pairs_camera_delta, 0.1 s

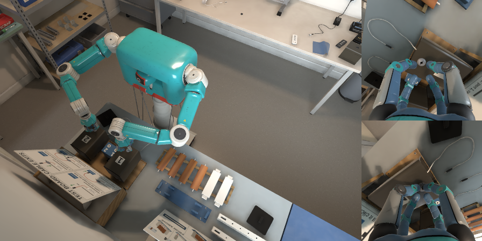R -514 41 1307, -2 53 85, 94 30 -17, 15, tips 0 -14 123, 14 0 123, 0 14 123, -14 0 123. L -296 143 1222, -1 52 85, 68 63 -38, 30, tips 0 22 123, 22 0 123, 0 -22 123, -22 0 123. Base. Camera 1337, 2 -53 -85

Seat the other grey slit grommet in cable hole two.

R: position x=+0 y=+0 z=+0 grip=-12 thumb thumb_x=+0 thumb_y=+3 thumb_z=-1 index index_x=-5 index_y=+0 index_z=-2 middle middle_x=+0 middle_y=-4 middle_z=-1 ring ring_x=+5 ring_y=+0 ring_z=-2 | L: position x=+0 y=+0 z=+0 grip=-1 index index_x=+0 index_y=+0 index_z=+0 middle middle_x=+0 middle_y=+0 middle_z=+0 ring ring_x=+0 ring_y=+0 ring_z=+0
